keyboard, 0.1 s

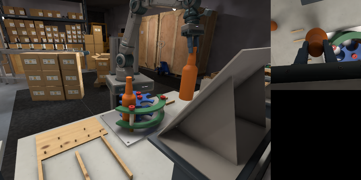R 291 52 700, 12 97 -22, -87 0 -48, 30. Base. Camera 470, 1 36 93, 100 -2 0

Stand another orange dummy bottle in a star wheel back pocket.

> a19 r4 s2 x10
